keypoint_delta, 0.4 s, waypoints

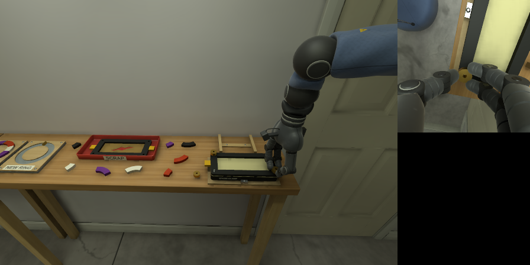R 258 464 454, 0 100 -1, -13 1 99, 12, tips 0 -19 177, 15 15 178, -15 14 178. Base. Head 2 35. Camera 1413, 0 58 82, 100 0 0

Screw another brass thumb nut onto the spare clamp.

R500499501516500493485501505t500494500i500506500m500507500 B500500500 E500500
